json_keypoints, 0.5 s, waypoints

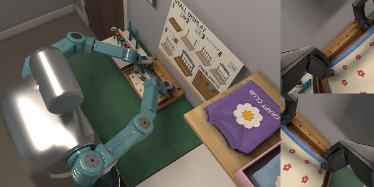R 626 43 51, 3 0 -100, 100 0 3, 18, tips 15 31 124, 21 64 125, 4 63 125. L 619 233 49, 2 0 -100, -100 0 -2, 18, tips 15 -30 124, 21 -63 125, 4 -64 126. Base. Camera 64 -550 1399, 28 42 -86, 85 -53 2
{"right": {"points": [622.8, 43.3, 171.2, 607.1, 43.5, 50.7, 645.1, 43.4, 51.8], "thumb": [15.3, 30.5, 124.2], "index": [20.7, 63.6, 125.1], "middle": [3.8, 63.5, 125.2]}, "left": {"points": [617.5, 233.1, 168.8, 600.2, 232.6, 48.5, 638.6, 232.5, 49.1], "thumb": [15.5, -29.8, 124.1], "index": [20.9, -62.9, 125.0], "middle": [3.9, -63.5, 125.7]}, "base": [0.0, 0.0, 0.000]}

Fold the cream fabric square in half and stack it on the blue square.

{"right": {"points": [625.8, 43.2, 172.8, 609.9, 43.3, 52.3, 648.5, 43.2, 53.4], "thumb": [15.7, 30.2, 124.4], "middle": [3.8, 63.4, 125.3]}, "left": {"points": [621.8, 232.6, 170.8, 605.2, 233.0, 50.4, 643.6, 232.9, 51.3], "thumb": [15.1, -30.3, 123.8], "index": [20.9, -63.0, 125.0]}, "base": [-0.1, 0.0, 0.000]}
